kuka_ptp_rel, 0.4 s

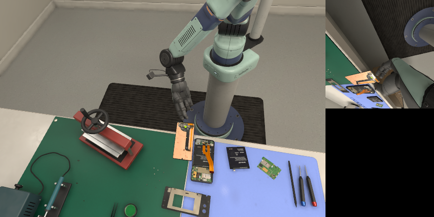R joints -43 39 -49 130 95 68 34, 413 173 20, 30 94 -16, -7 -14 -99, 18, tips 15 30 124, 24 63 125, 6 64 125, -10 40 66, -21 39 60. Camera 671 524 742, -24 -50 -83, -83 55 -9

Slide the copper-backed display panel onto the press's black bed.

PTP_REL {A1 2.75, A2 2.78, A3 2.13, A4 0.00, A5 2.83, A6 3.31, A7 -4.01}
GRIP(18.4)
